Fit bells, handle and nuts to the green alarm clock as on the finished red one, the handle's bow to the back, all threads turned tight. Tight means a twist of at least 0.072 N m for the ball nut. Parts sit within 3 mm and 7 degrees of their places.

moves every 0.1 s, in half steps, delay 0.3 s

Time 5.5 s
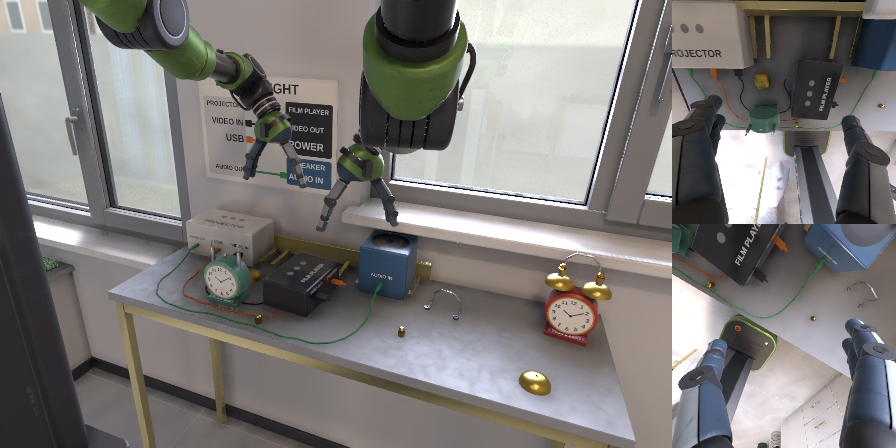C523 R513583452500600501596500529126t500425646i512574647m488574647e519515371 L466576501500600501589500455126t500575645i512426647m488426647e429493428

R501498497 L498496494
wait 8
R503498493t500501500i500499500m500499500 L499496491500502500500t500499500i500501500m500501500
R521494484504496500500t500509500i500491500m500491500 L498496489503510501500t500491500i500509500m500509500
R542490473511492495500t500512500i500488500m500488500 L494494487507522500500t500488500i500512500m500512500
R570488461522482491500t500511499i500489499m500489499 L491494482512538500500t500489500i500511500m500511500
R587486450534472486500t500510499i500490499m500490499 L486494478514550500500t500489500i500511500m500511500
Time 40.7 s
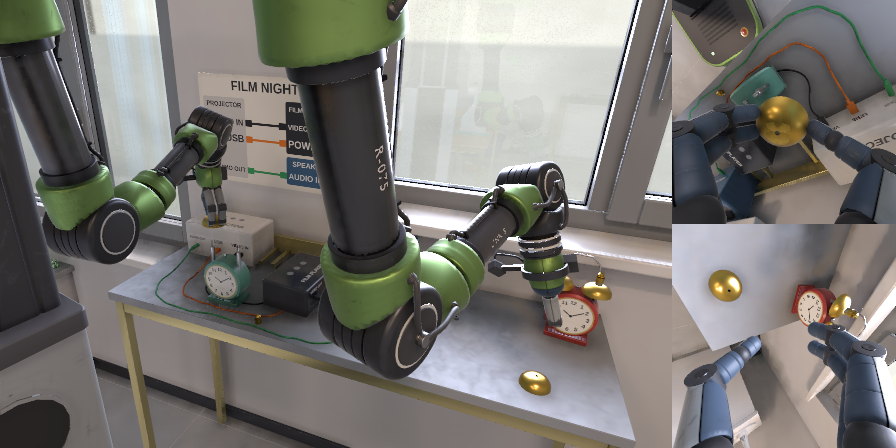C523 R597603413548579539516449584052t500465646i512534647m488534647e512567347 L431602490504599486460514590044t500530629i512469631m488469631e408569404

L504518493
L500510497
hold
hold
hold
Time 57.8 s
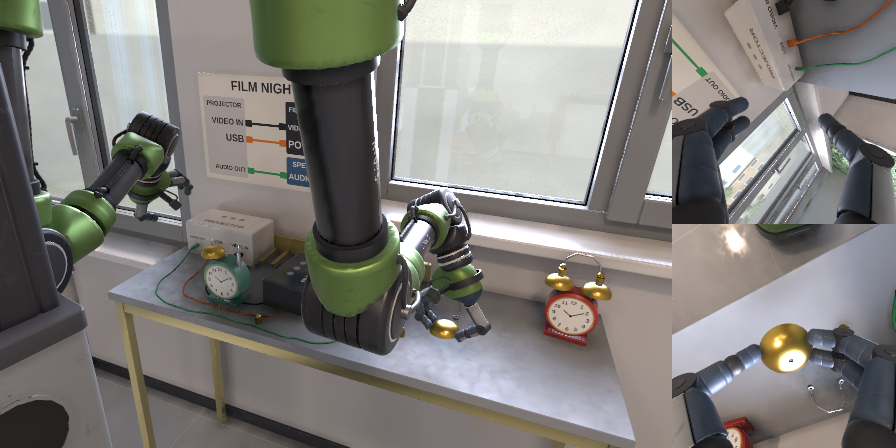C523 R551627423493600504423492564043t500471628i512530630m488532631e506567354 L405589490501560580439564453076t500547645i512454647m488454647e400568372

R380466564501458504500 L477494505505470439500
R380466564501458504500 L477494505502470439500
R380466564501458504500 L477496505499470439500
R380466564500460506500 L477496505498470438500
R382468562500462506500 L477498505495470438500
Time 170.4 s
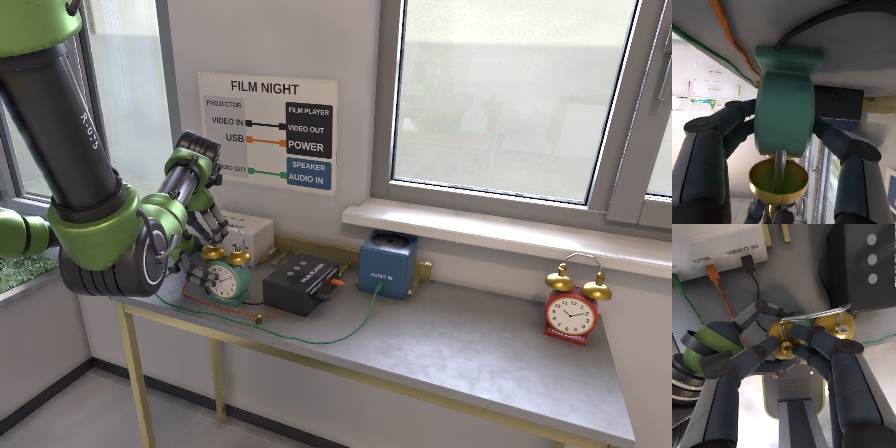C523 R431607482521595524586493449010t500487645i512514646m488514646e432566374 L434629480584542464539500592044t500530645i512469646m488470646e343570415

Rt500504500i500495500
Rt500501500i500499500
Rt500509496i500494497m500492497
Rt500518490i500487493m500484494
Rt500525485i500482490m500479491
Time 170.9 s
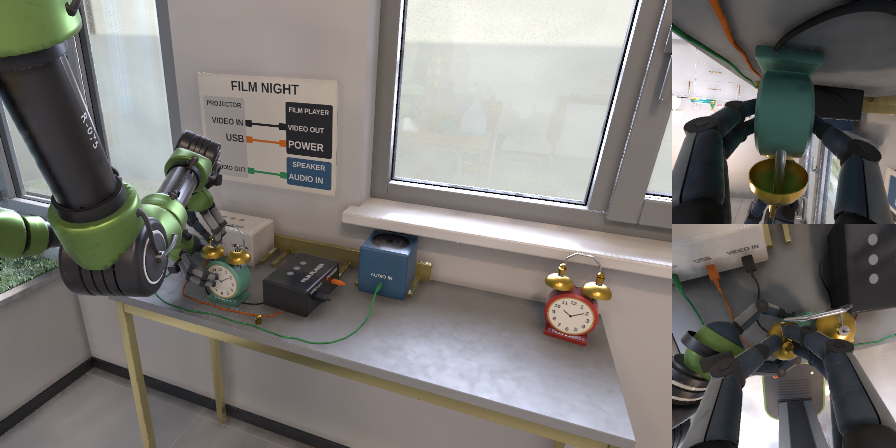C523 R431607482521595524586493449005t500489646i512507647m488516647e432565375 L434629480584542464539500592044t500530645i512469646m488470646e343570415

R501498496500502500500t500523486i500487493m500479491
R501498496500514500500m500478490
R503498497500528500500t500522487
R501498499500540500500
R501498499500544500500
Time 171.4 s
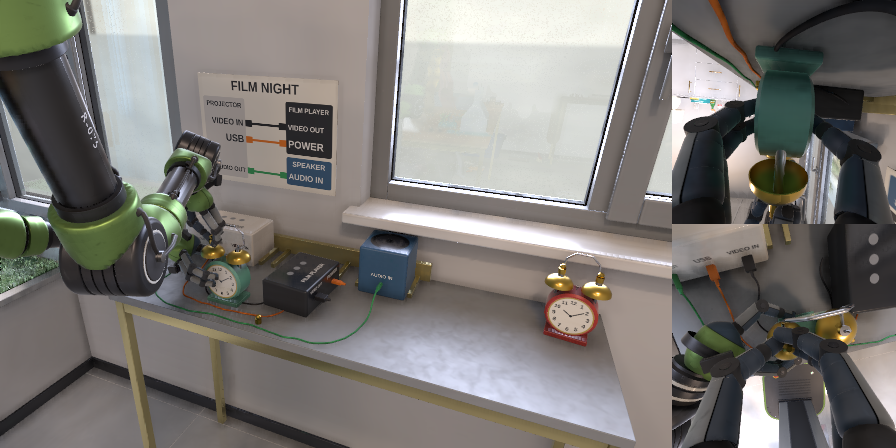C523 R430607482522595523586493449000t500492644i512498642m488515646e432565375 L434629480584541464539500592044t500530645i512469646m488470646e343570414

R501498499501546501500
R501498496501546501500
R501498496501546501500
R501498496500544500500
R501498499500544500500
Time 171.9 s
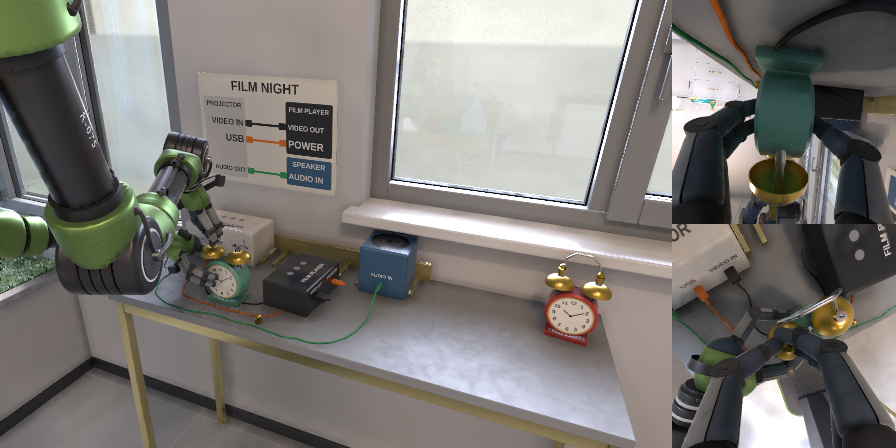C523 R431607482527595516568493427000t500492644i512498642m488515646e430565375 L434629480584541464539500592044t500530645i512469646m488470646e343570414

R501498499500544500500
R501498499500532500500
R500498497
hold
hold
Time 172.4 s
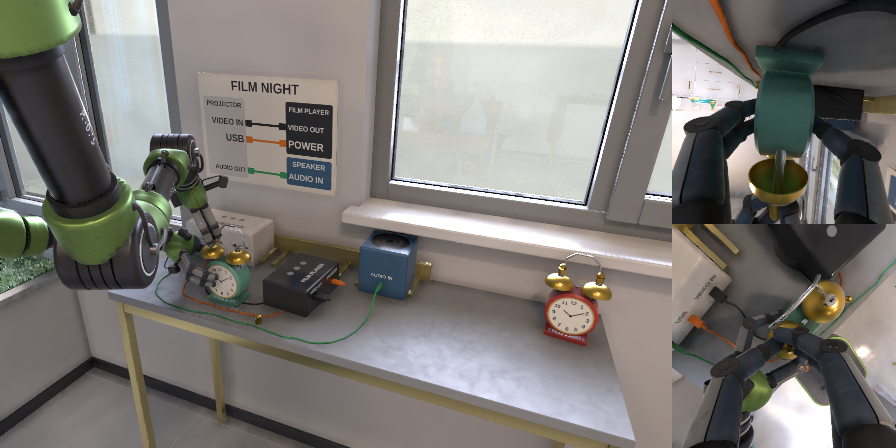C523 R431607482531595507541493409000t500492644i512497642m488515646e429565377 L434629480584541464539500592044t500530645i512469646m488470646e343570414

hold
Rt500511495i500495498m500488496
Rt500499500i500499500m500499500
Rt500499500i500501500m500501500
Rt500498500i500503500m500503500
Rt500498500i500504500m500504500
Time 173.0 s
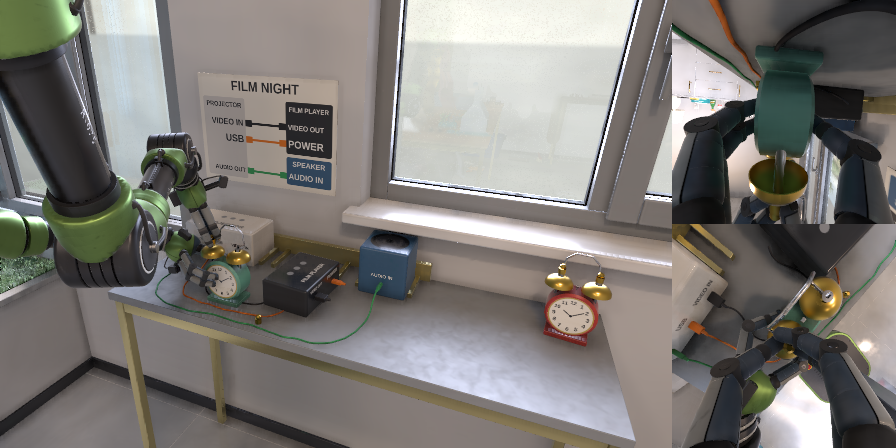C523 R431607482531595505537493407000t500492644i512498642m488516647e428564378 L434629480584541464539500592044t500530645i512469646m488470646e343570414

Rt500495500i500512502m500504500
Rt500494500i500516503m500501499
Rt500495501i500518504m500498500
Ri500509502m500497500
Ri500503501 Lt500474491m500524492
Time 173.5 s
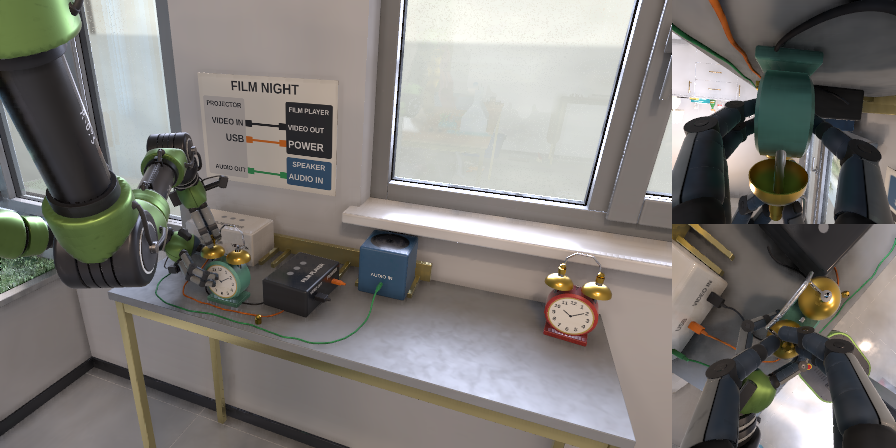C523 R431607482531595505537493407010t500486644i512506643m488520647e428564378 L434629480584541464539500592044t500530645i512469646m488470646e343570414

hold
hold
R500500497500484500500
R500500497500466500500
R500500497500442500500
R500498497503426500500
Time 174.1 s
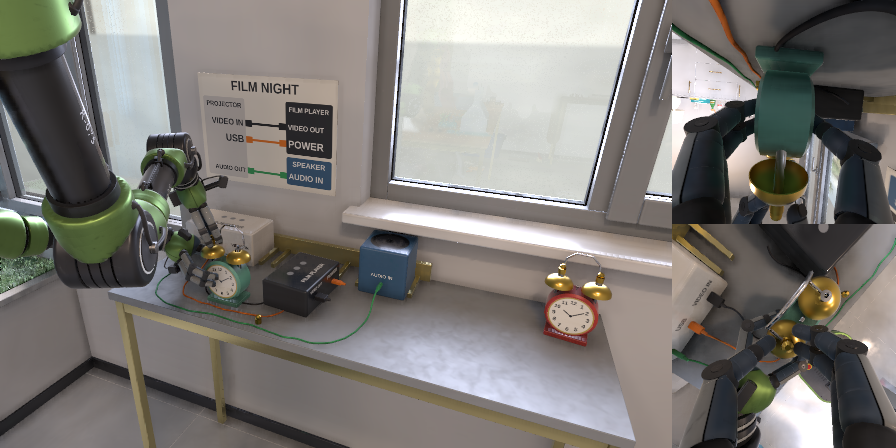C523 R431607482531595505537493407018t500482645i512517646m488517647e428564378 L434629480584542464539500592044t500530645i512470646m488470646e343570414

R500498497501418501500
R500500497501420501500
R500498500500442500500
hold
hold
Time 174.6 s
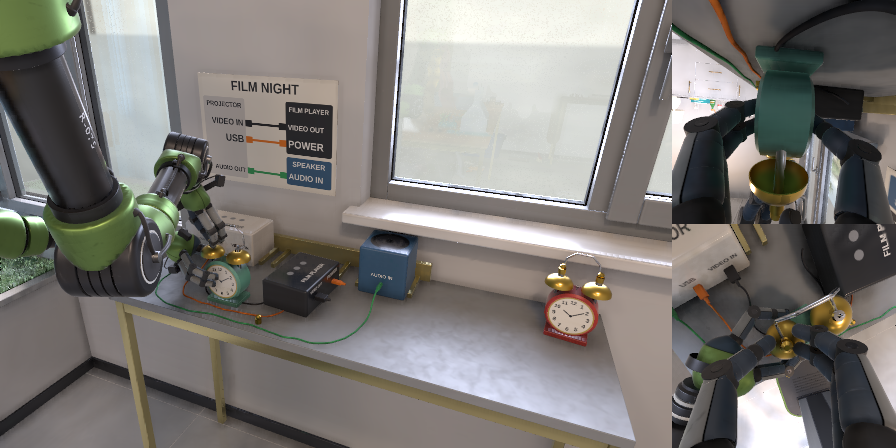C523 R431607482525595519575493434018t500482645i512517646m488517647e431566374 L434629480584542464539500592044t500530645i512470646m488470646e343570414

hold
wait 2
Rt500504500i500497500m500496500
Rt500505500i500496500m500495500
Rt500505500i500496500m500495500
Rt500505500i500496500m500500499
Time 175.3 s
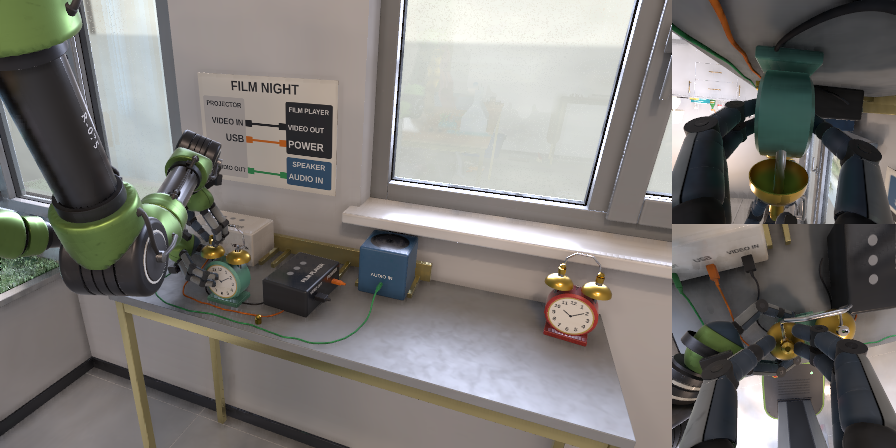C523 R431607482521595524586493450018t500482645i512517646m488517647e432565375 L434629480584542464539500592044t500530645i512470646m488470646e343570414

Rt500505500i500496500
Rt500500499i500496500
Rt500499500i500496501
Ri500496500
Ri500495500
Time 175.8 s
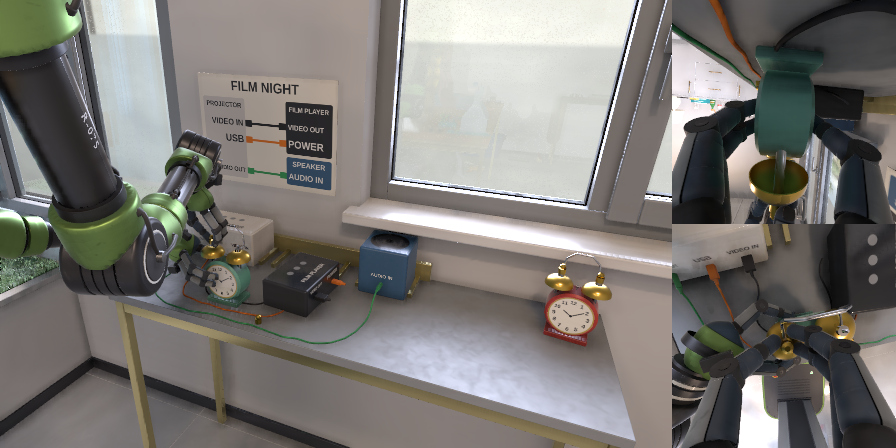C523 R431607482521595523586493450008t500489646i512511646m488516647e432565375 L434629480584542464539500592044t500530645i512470646m488470646e343570414

Rt500506498i500496498m500496499
Rt500516493i500490495m500488496
Rt500524486i500484491m500481492
R501500499500502500500t500524486i500485492m500480491
R501500499500514500500m500478491
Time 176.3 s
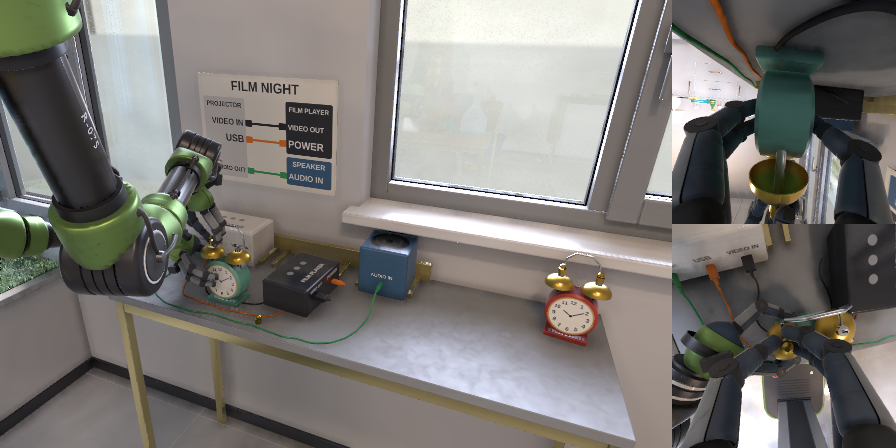C523 R431607482521595523586493449004t500489645i512505646m488516646e432565375 L434629480584542464539500592044t500530645i512470646m488470646e343570414

R501498499500530500500m500478490
R501498499500540500500
R501498499501544501500
R504498499503544500500
R503498497503546500500
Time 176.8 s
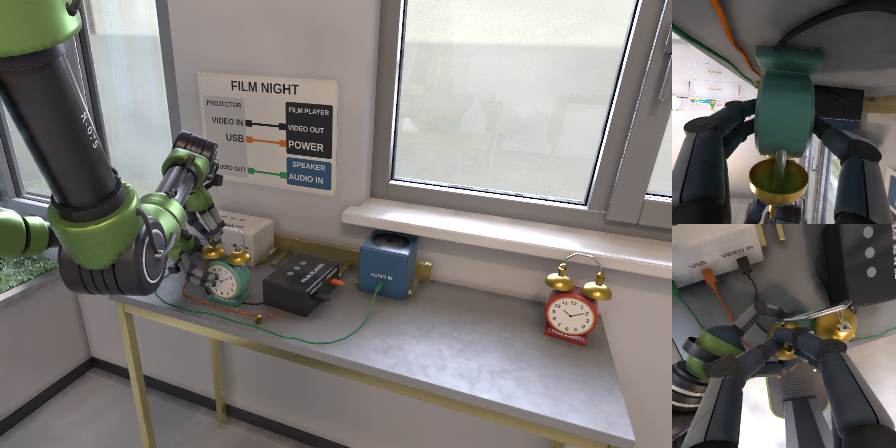C523 R430607482524595521581493441000t500492644i512497642m488515646e431565375 L434629480584542464539500592044t500530645i512470646m488470646e343570414

R503498497500546500500
R501498499500546500500
R500498497500544500500
R500498497501542499500
R500498497500530500500
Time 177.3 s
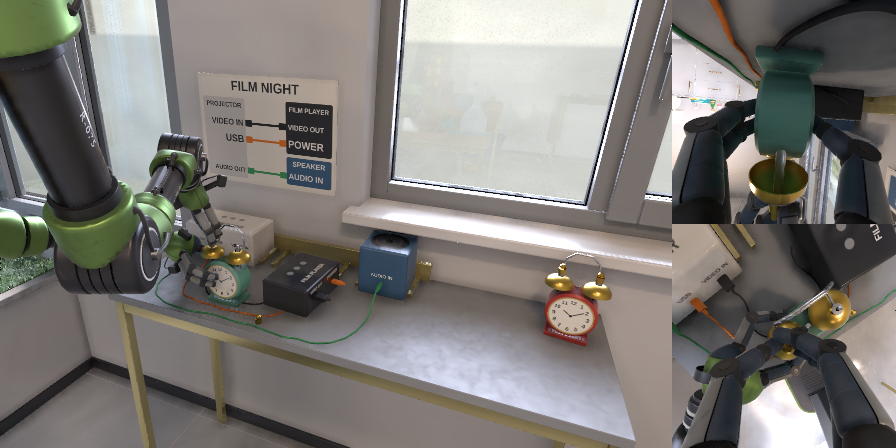C523 R431607482529595512557493418000t500492644i512497642m488515646e430565375 L434629480584541464539500592044t500530645i512469646m488470646e343570414

hold
R500500497500506500500
hold
hold
Rt500516492i500493496m500483493
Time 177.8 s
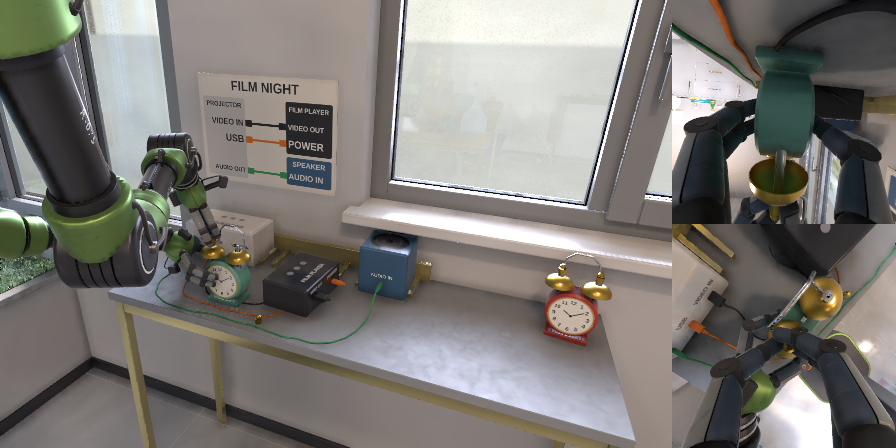C523 R431607482531595505537493408000t500492644i512497642m488515646e428564378 L434629480584541464539500592044t500530645i512469646m488470646e343570414

Rt500506498i500498499m500494498
Rt500499500i500501500m500501500
Rt500498500i500502500m500502500
Rt500497500i500503500m500503500
Rt500497500i500505501m500504500
Rt500495500i500516503m500504500
Rt500495501i500520504m500501500
R501498499t500496501i500521504m500498500
Rt500497501i500511502m500496500
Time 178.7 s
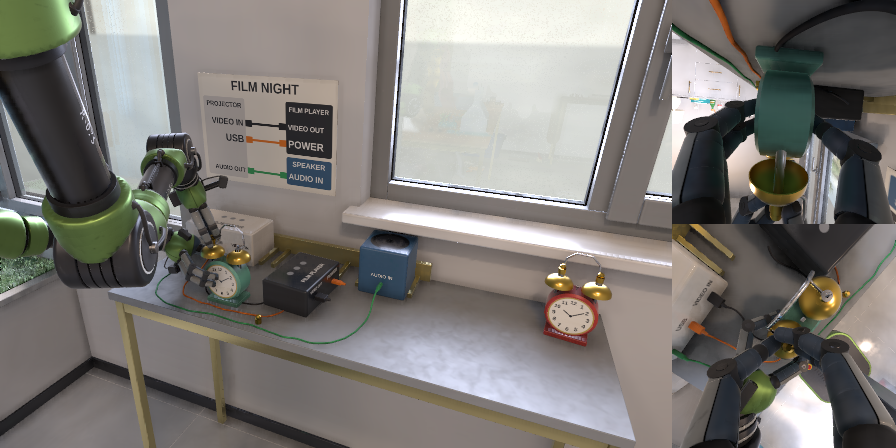C523 R431607482531595505537493407004t500488644i512499642m488519646e428564378 L434629480584542464539500592044t500530645i512470646m488470646e343570414

Ri500501501
Ri500497500
Ri500496500
Ri500498500
hold
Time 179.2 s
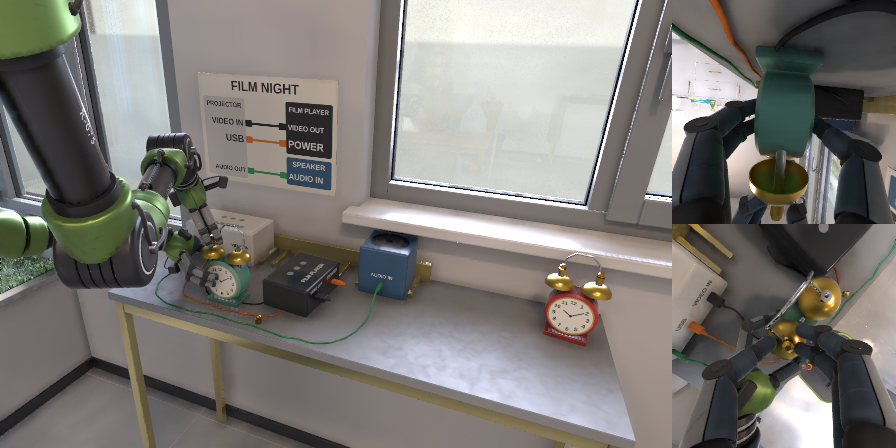C523 R431607482531595505537493407019t500483645i512521646m488518646e428564377 L434629480584542464539500592044t500530645i512470646m488470646e343570414

hold
R499500499500484500500
R500500497500466500500
R499500496500442500500
R500498497500426500500
R499498499501418501500
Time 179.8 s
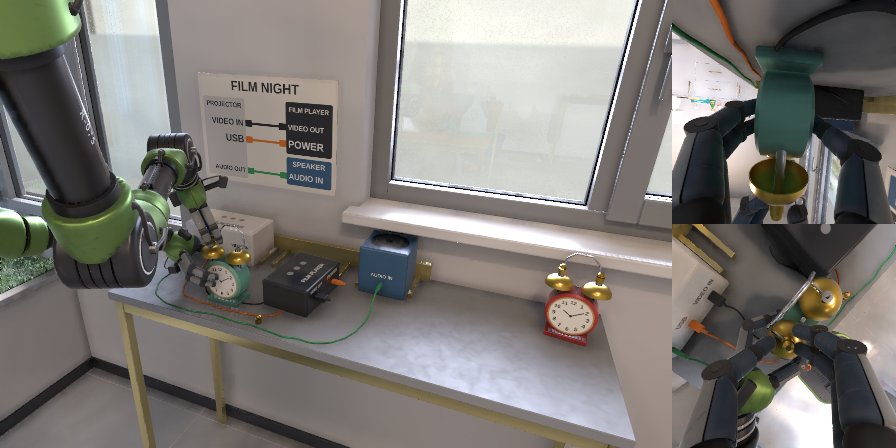C523 R431607482531595507541493409018t500482645i512517646m488517646e428564377 L434629480584542464539500592044t500530645i512470646m488470646e343570414

R500498497501420501500
R499498499501442501500
R500498500
hold
hold
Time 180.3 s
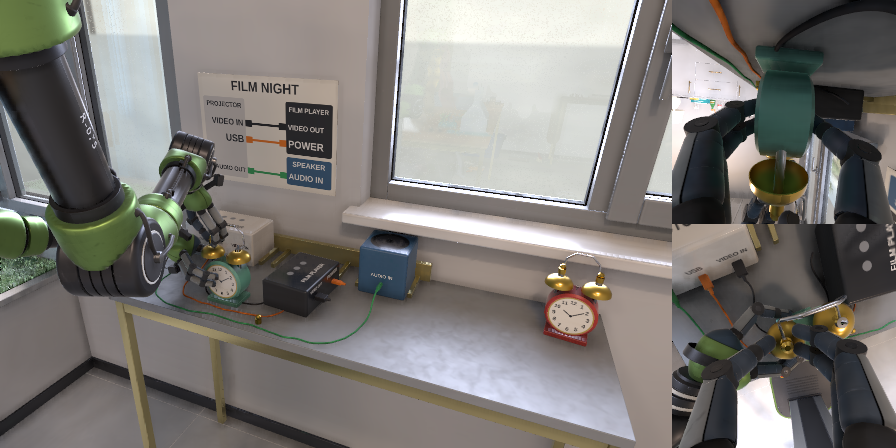C523 R431607482523595522582493443018t500482645i512517646m488517646e431566374 L434629480584542464539500592044t500530645i512470646m488470646e343570414

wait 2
R501500499t500504500i500496500m500501500
Rt500505500
Rt500505500i500495500
Rt500505500i500495500
Rt500505500i500495500
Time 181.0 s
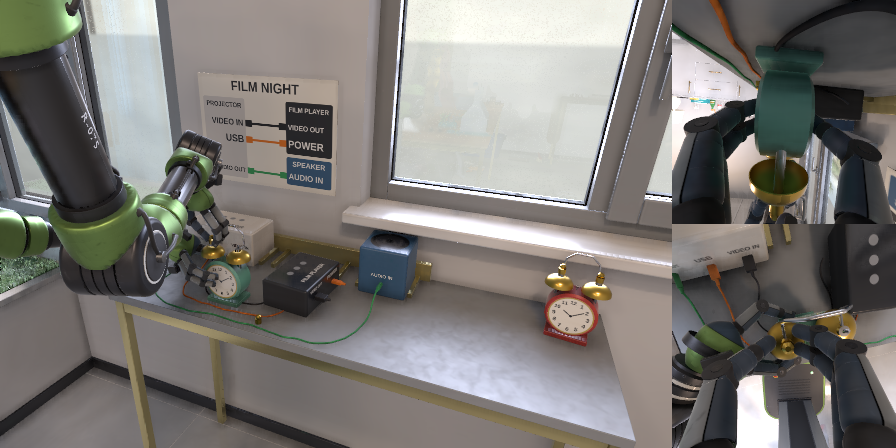C523 R431607482521595524586494450017t500483645i512516646m488517646e432565375 L434629480584542464539500592044t500530645i512470646m488470646e343570414

Rt500505500i500495500
Rt500499500i500495500
Rt500499499i500495500
Rt500507497i500497498m500496499
Rt500515494i500493496m500490497
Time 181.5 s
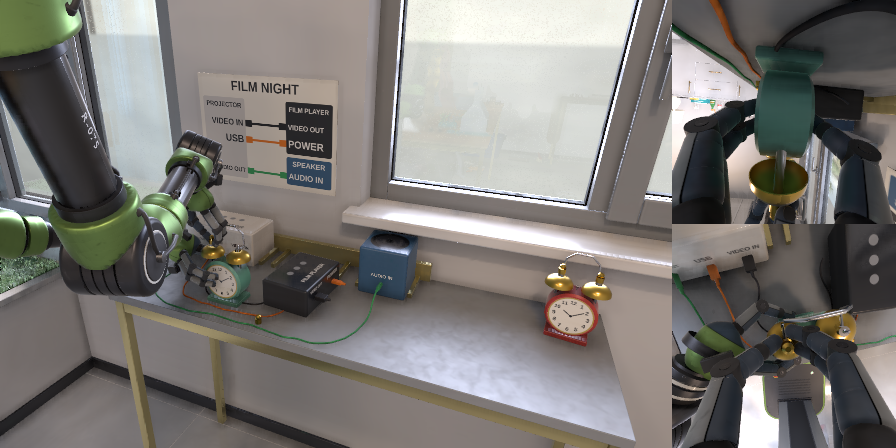C523 R431607482521595524586494450007t500490646i512509647m488518646e432565375 L434629480584542464539500592044t500530645i512470646m488470646e343570414

Rt500522489i500488493m500485494
Rt500526485i500485492m500480492
R501498496500502500500t500525485i500487493m500479491
R501498496500514500500
R501498496500530500500m500478491
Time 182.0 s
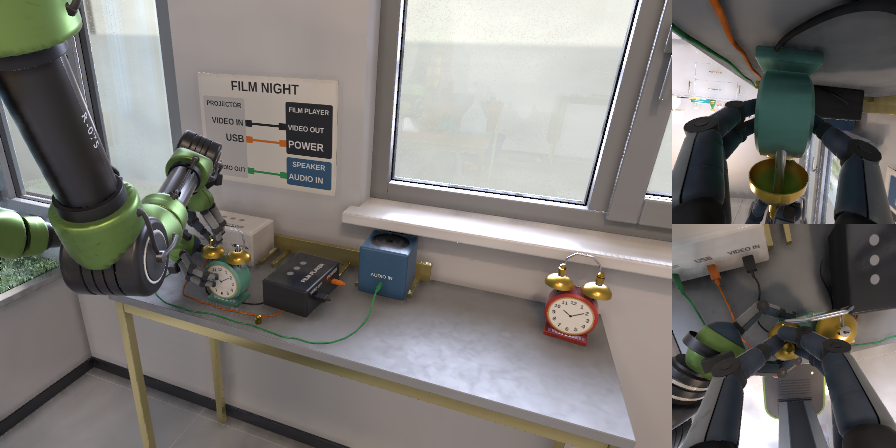C523 R430607482521595524586494450000t500492645i512501643m488516646e432565375 L434629480584541464539500592044t500530645i512469646m488470646e343570414

R501498496500540500500
R501498496500544500500
R500498497500544500500m500478490
R500500497500546500500
R500500497500546500500
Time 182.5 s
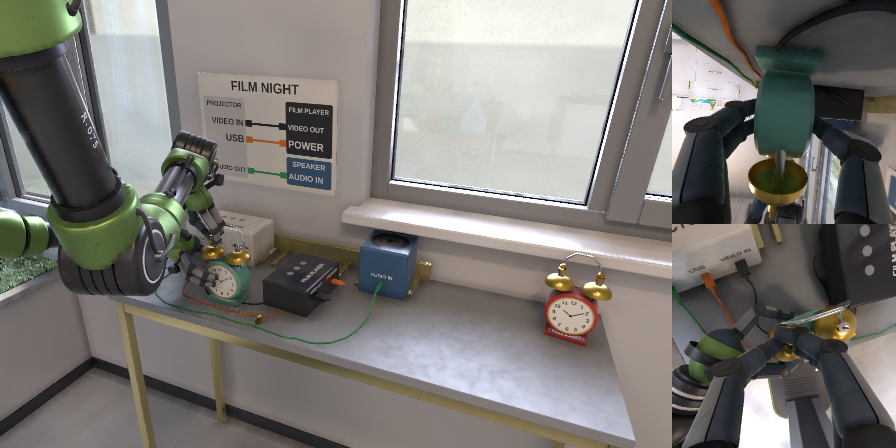C523 R431607483524595521579493439000t500494644i512498642m488516646e431565375 L434629480584541464539500592044t500530645i512469646m488469646e343570414

R503498497500546500500
R500498497500544500500
R501498499500542500500
R500500497501530499500
hold
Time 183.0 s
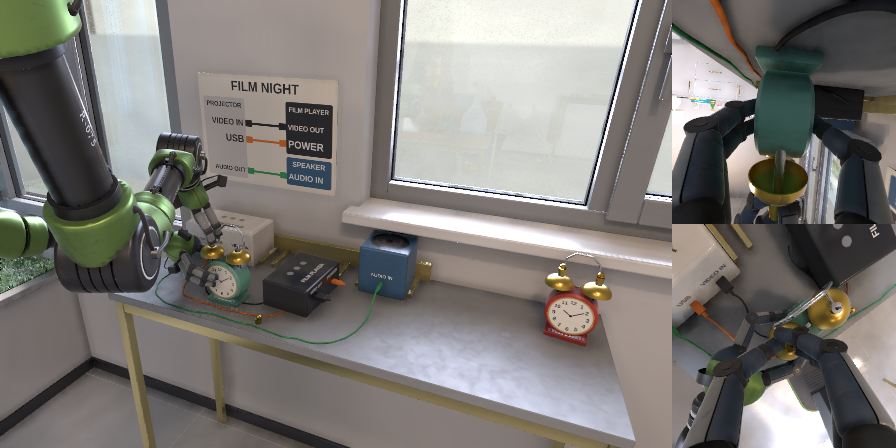C523 R431607482529595511554493416000t500494644i512498642m488516646e429565376 L434629480584541464539500592044t500530645i512469646m488469646e343570414

hold
hold
hold
R501500499500500500500
hold
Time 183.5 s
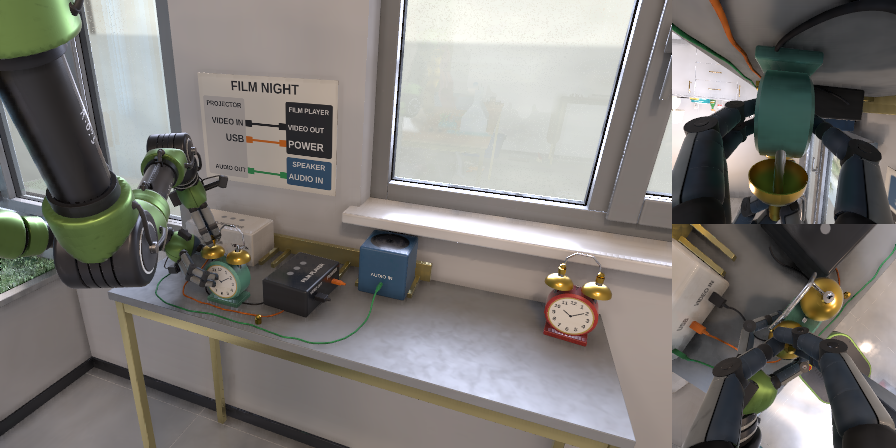C523 R431607483531595506537493408000t500494644i512498642m488516646e428564378 L434629480584541464539500592044t500530645i512469646m488469646e343570414

hold
R500498497
R501500499500500500500
hold
Lt500474492i500524493
R500498497t500523486i500491494
Rt500522486i500492494
Rt500511494i500496497m500488496
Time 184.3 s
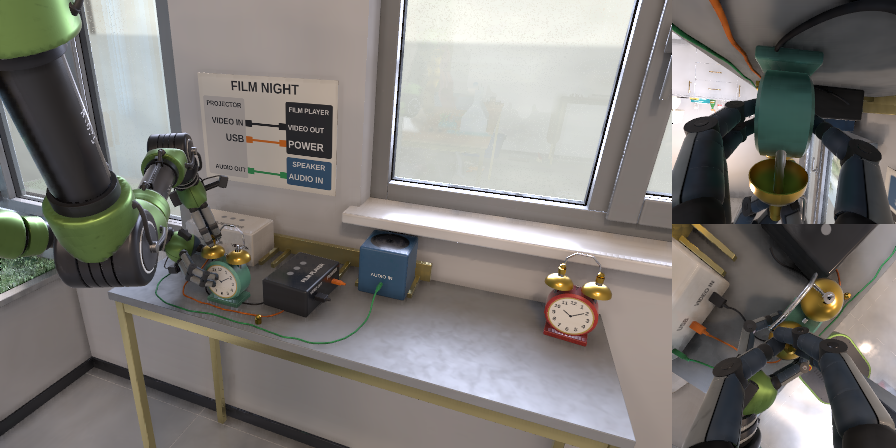C523 R431607483532595506538493408000t500494644i512498642m488517646e428564378 L434629480584542464539500592044t500530645i512469646m488470646e343570414

Rt500498500i500501500m500499500
Rt500497500i500503501m500501500
Rt500496500i500504501m500503500
Rt500496500i500505501m500504500
Rt500493501i500511502m500505500
Rt500493501i500512503m500502500
Ri500511503m500499500
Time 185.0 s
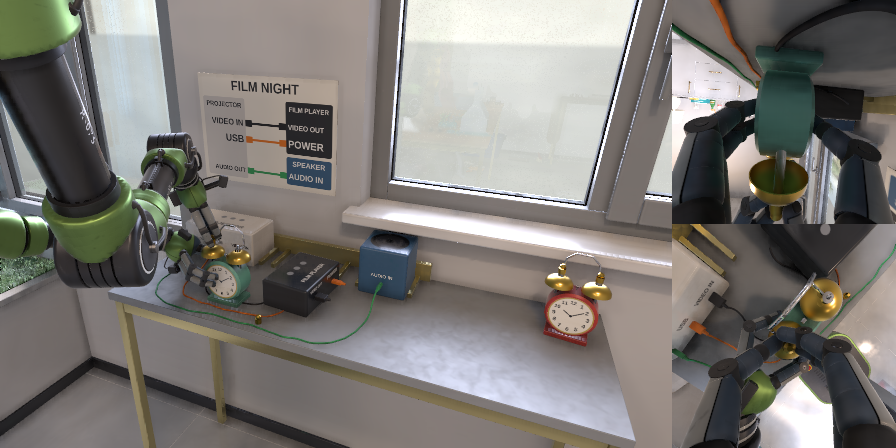C523 R431607483532595506538493408004t500490644i512502643m488519646e428564378 L434629480584542465539500592044t500530645i512470646m488470646e343570414

Ri500507502m500496500
Ri500504501m500495500
hold
hold
R500484497500502500500
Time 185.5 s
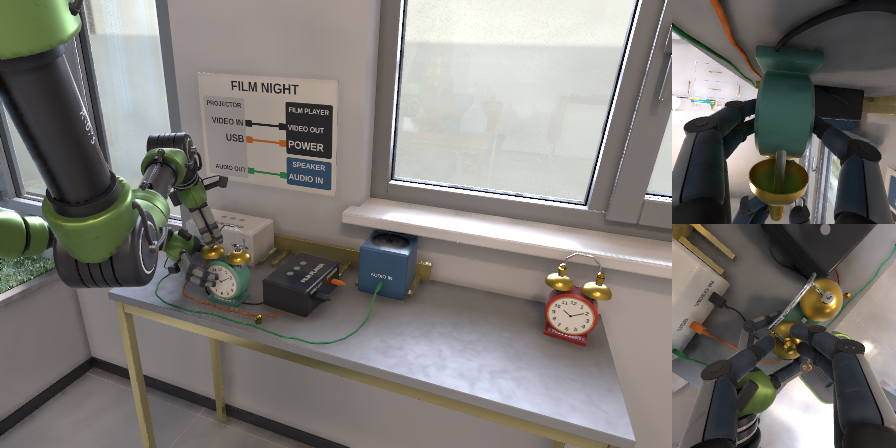C523 R431607483531595506538493408018t500482645i512515646m488520646e428564378 L434629480584542465539500592044t500530645i512470646m488470646e343570414

R499470493499500501500t500495500i500505500m500504500
R493456482497490506500
R491456467494476508500
R491472448494458511500i500502500
R495490432494444514500
R510514421498434516500
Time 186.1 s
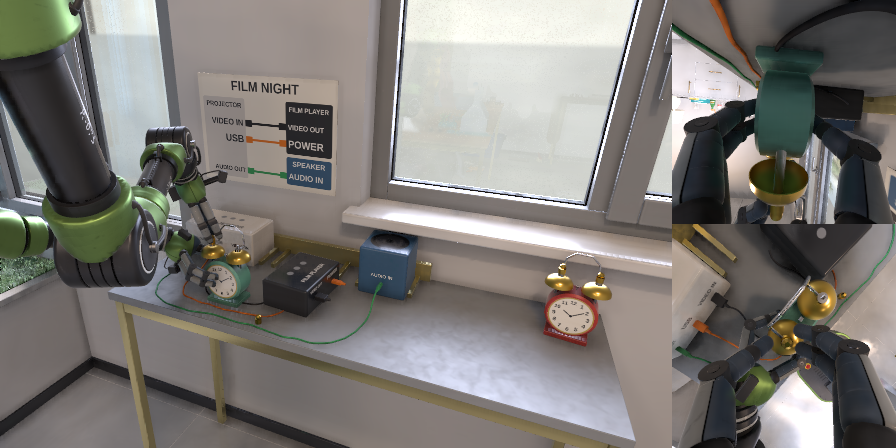C523 R431603482531595506539493408024t500478645i512520646m488520647e428564378 L434629480584542464539500592044t500530645i512470646m488470646e343570414

R525532417501430516500
R545554414501430516500
R559570417497430514500
R579584426490434513500
R593592440480440511500
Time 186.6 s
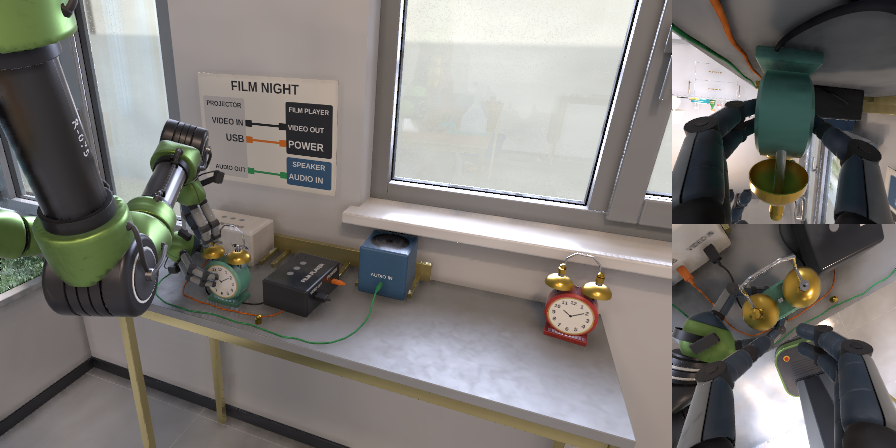C523 R431602468518598513572496431028t500477645i512522646m488522647e432568365 L434629480584542465539500592044t500530645i512470646m488470646e343570414

R598588460476452510500
R594576481476464507500
R576554498482476504500
R556534506489486500500
R537518509
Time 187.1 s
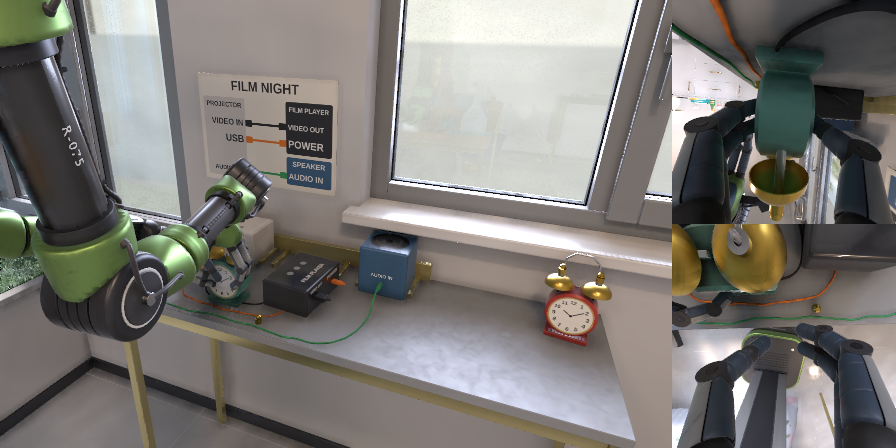C523 R447620453502600509596501471028t500477645i512522646m488522647e436569361 L434629480584542465539500592044t500530645i512470646m488470646e343570415

R521510507
R511504503499500499500
hold
hold
hold
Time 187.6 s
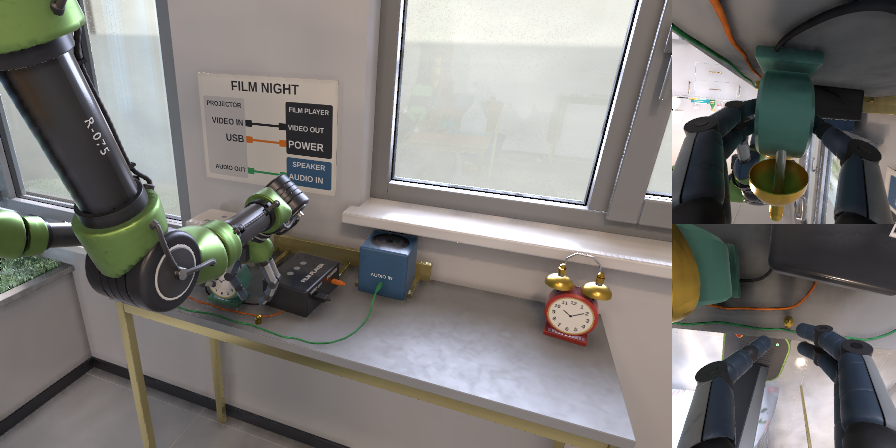C523 R459628453500600501598500482028t500477645i512522646m488522647e442566371 L434629480584542465539500592044t500530645i512470646m488470646e343570414

R500518500
R501538501
R501556501499500501500
R501558501
R501550499
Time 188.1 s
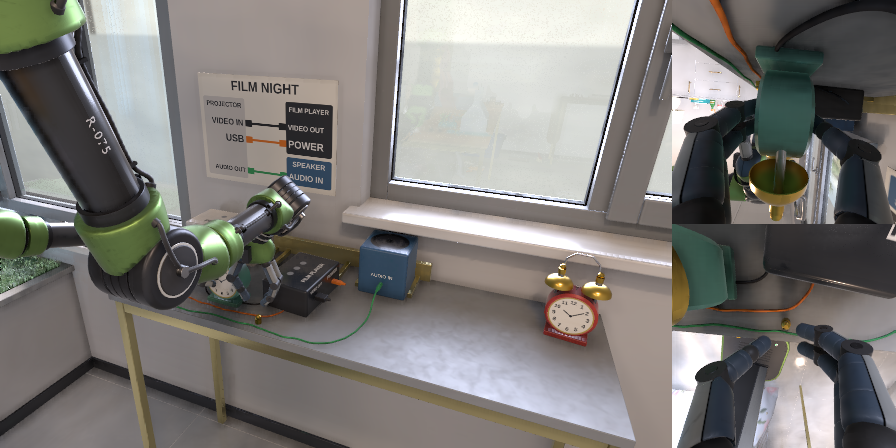C523 R460629454500600500598500482028t500477645i512522646m488522647e443566371 L434629480584542465539500592044t500530645i512470646m488470646e343570414

R501536499
R501524499
R500514500
R500508500
hold
